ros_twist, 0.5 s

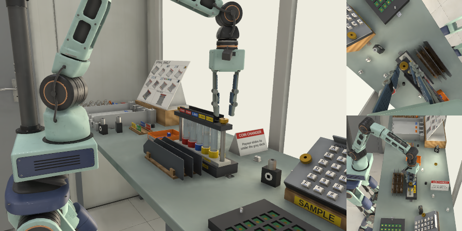R 480 -191 221, 0 0 -100, -94 34 0, 35. Base. Camera -27 -887 383, 42 88 -21, 90 -43 0

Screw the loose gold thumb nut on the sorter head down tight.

twist: {linear: {x: 0.000, y: 0.000, z: -0.035}, angular: {x: 0.00, y: 0.00, z: 1.52}}
gripper: {position: 0.035}
cmd_vel: {linear: {x: 0.000, y: 0.000}, angular: {z: 0.000}}
